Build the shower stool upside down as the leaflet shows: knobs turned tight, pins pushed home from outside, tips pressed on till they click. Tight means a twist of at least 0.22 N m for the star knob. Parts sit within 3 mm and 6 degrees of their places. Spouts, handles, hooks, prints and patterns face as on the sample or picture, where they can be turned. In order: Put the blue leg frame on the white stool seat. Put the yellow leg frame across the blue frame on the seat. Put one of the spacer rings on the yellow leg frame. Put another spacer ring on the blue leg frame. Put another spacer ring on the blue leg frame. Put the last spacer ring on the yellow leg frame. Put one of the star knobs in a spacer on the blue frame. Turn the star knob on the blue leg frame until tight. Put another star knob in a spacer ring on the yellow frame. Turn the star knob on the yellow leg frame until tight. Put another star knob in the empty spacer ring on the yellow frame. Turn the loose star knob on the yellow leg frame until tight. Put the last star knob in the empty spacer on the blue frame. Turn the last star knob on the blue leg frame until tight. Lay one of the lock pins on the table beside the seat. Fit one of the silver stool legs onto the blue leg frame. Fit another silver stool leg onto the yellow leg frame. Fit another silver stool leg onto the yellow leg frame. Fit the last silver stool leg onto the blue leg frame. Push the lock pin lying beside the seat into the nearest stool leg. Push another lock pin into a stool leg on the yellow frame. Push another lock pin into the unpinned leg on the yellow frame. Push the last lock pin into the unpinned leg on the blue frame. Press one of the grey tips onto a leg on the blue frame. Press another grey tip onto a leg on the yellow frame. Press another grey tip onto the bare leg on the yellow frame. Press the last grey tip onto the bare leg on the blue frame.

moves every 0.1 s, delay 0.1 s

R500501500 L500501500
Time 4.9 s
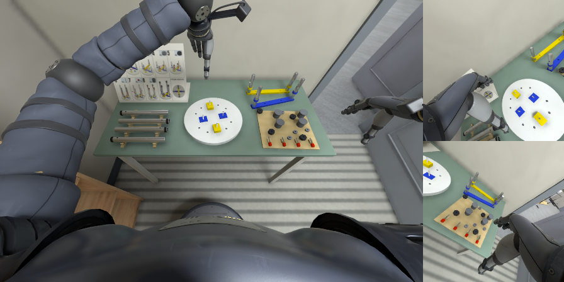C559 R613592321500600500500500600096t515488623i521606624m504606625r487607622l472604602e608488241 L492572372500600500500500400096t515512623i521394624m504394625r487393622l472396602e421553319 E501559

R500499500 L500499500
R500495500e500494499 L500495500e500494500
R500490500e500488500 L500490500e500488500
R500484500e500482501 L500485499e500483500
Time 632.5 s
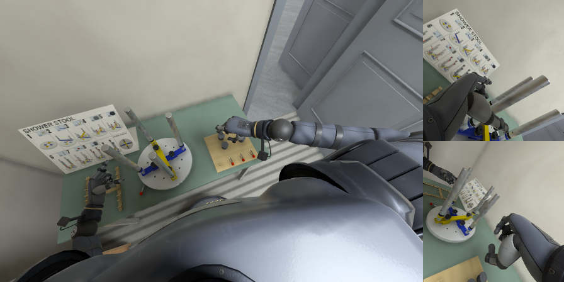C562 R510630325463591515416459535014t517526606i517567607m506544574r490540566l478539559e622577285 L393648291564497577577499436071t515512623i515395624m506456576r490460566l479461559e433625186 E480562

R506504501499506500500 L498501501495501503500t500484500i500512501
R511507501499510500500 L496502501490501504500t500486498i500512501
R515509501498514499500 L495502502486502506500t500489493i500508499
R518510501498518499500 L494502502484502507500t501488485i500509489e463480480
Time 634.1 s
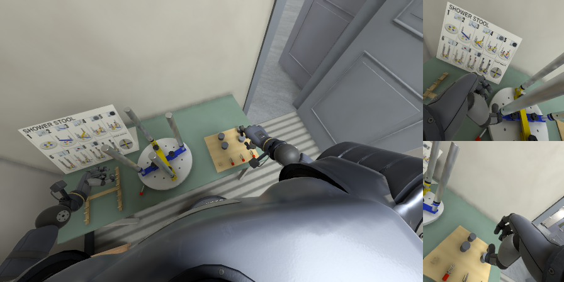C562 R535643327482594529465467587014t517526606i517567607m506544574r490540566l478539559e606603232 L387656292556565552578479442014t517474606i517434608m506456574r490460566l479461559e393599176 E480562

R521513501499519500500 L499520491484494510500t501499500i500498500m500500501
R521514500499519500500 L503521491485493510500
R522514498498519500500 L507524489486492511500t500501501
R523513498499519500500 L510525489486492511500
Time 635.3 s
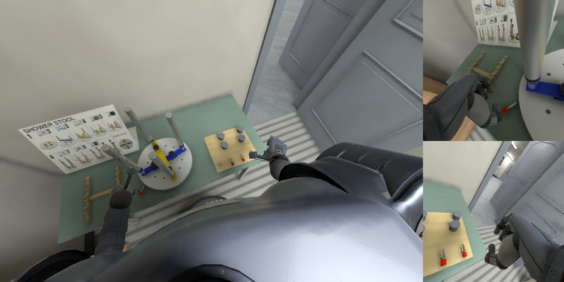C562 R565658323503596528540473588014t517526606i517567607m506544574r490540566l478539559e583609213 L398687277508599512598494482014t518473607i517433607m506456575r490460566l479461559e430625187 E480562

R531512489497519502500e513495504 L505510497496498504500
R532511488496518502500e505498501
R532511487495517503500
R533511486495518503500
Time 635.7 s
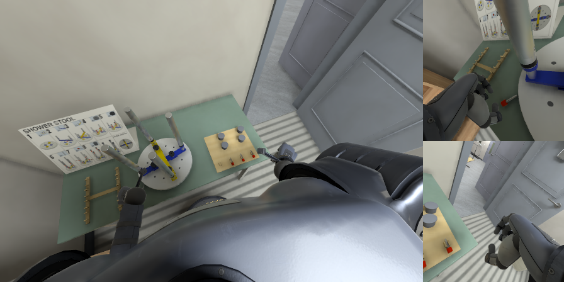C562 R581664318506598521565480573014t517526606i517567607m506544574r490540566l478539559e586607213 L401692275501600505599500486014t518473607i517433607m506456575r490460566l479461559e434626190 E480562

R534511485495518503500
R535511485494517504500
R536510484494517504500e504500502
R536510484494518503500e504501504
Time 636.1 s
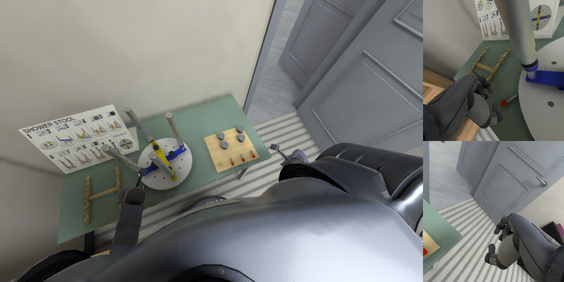C562 R595668311505599512583490555014t517526606i517567607m506544574r490540566l478539559e585608213 L401692275501600505599500486014t518473607i517433607m506456575r490460566l479461559e434626190 E480562

R535510484494517503500
R534509485494516504500
R528508488495513503500
R520506491497510502500
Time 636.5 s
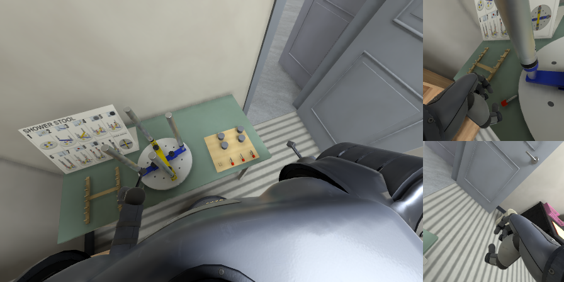C562 R610672304501600502594498533014t517526606i517567607m506544574r490540566l478539559e587609215 L401692275501600505599500486014t518473607i517433607m506456575r490460566l479461559e434626190 E480562

R510503495
R503501498499502500500
R500501500
hold
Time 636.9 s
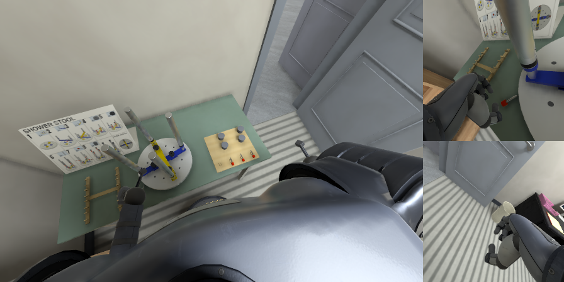C562 R614673302500600500596500527014t517526606i517567607m506544574r490540566l478539559e586609216 L401692275501600505599500486014t518473607i517433607m506456575r490460566l479461559e434626190 E480562

hold
hold
L502512500
L502523500500499500500
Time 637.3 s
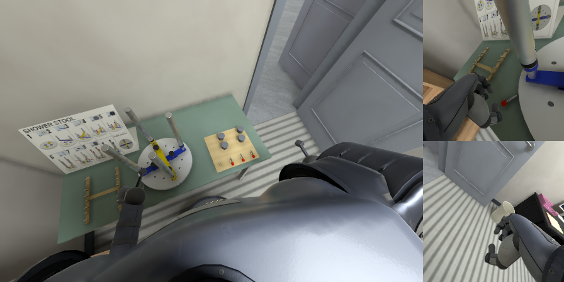C562 R614673303500600500596500527014t517526606i517567607m506544574r490540566l478539559e586609216 L401692275501600505599500486014t518473607i517433607m506456575r490460566l479461559e434626190 E480562

L502528500
L502528501e501503508
L501525500e499502508
L500519500e500502506
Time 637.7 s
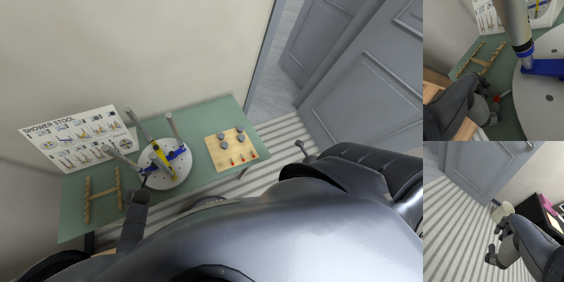C562 R614673303500600500596500527014t517526606i517567607m506544574r490540566l478539559e586609216 L401705275501600505599500487014t518473607i517433607m506456575r490460566l479461559e435628194 E480562

L500511500e500501503
hold
hold
hold
L500501500
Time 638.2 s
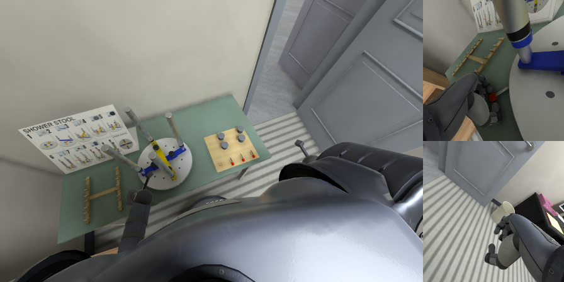C562 R614673303500600500596500527014t517526606i517567607m506544574r490540566l478539559e587609216 L402707275501600505599500487014t518473607i517433607m506456575r490460566l479461559e435628195 E480562

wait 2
Lt500495500i500505500
hold
Li500505500
Lt500498500i501505500
Li501505500
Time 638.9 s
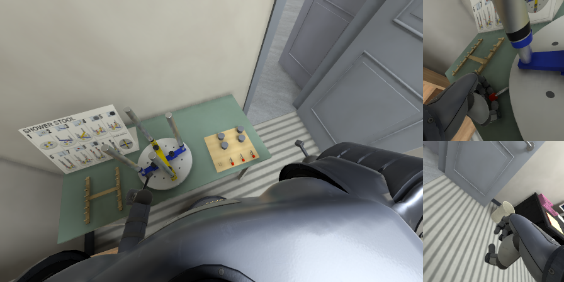C562 R614673303500600500596500527014t517526606i517567607m506544574r490540566l478539559e586609216 L402707275501600505599500487006t518468607i518438608m506456575r490460566l479461559e435628195 E480562

Lt500498500i501505500
Lt500498498i500503498m500500499
L500502500t501489493i502511493m500500497r500500498l500500498
Lt503480488i504518488r500500497
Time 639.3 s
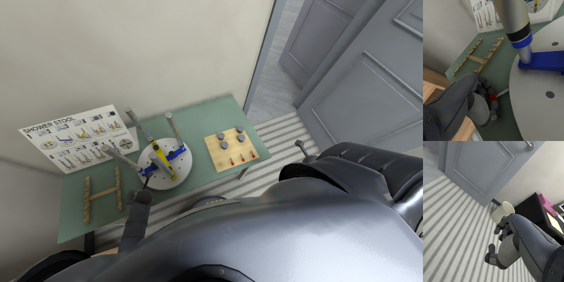C562 R614673303500600500596500527014t517526606i517567607m506544574r490540566l478539559e586609216 L402707275501600505599500487004t517468606i518441607m506456574r490460566l479461559e435628195 E480562

L500502500t503479487i504519487m500500497l501500497
L500502500t503479488i504521487m500500497r500500497
L500503500t503478488m500500497r500500497l501499497
Lm500500497
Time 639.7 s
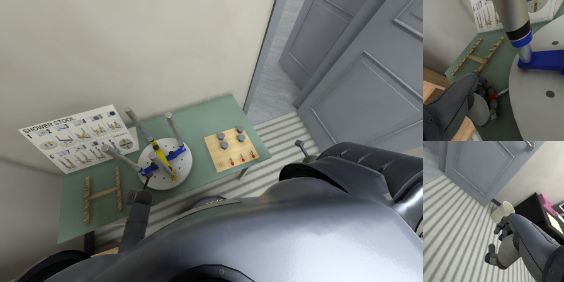C562 R614673303500600500596500527014t517526606i517567607m506544574r490540566l478539559e586609216 L401707275501600505599500487001t518466605i519442607m506456569r490460562l479461556e435628195 E480562

L500503500m500500497r500500497l500500498
Lt503478487i504521486m500500497l500500498
Lm500500497r500499497l500500498
hold
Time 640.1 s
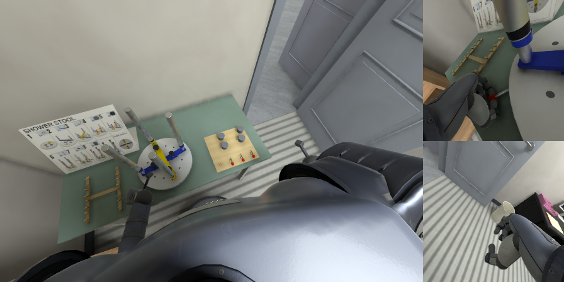C562 R614673303500600500596500527014t517526606i517567607m506544574r490540566l478539559e586609216 L401707275501600506599500487001t517466606i519443607m506456565r490460558l479460553e435628195 E480562

Lm500499497r500499498l500499498
hold
L500495500
L500485500r499499499l500499499
L496475502500504500500
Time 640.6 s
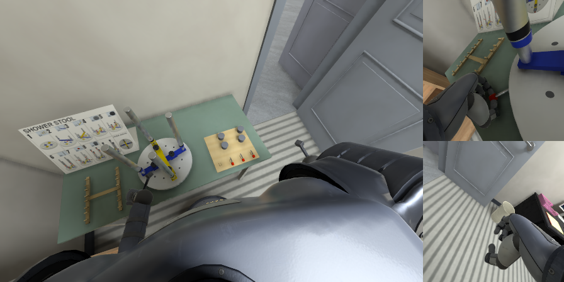C562 R614673303500600500596500527014t517526606i517567607m506544574r490540566l478539559e586609216 L402706275501600506599500487002t517466606i519442607m506455563r490459557l479459551e436628194 E480562

L492468504500509501500
L487468506500513500500t504478486r500498499
L484474507499515500500
L483479509499517500500e464488492
